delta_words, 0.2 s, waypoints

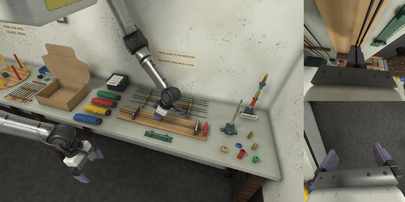R -238 644 356, 40 91 -14, -32 0 -95, 94. L 26 689 675, -36 92 12, -32 0 -95, 2. Base. Camera 742, 0 65 76, 100 1 0

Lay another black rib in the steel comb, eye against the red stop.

R right 0 L right 2 up 1 near 1 tipaway 0 open 15
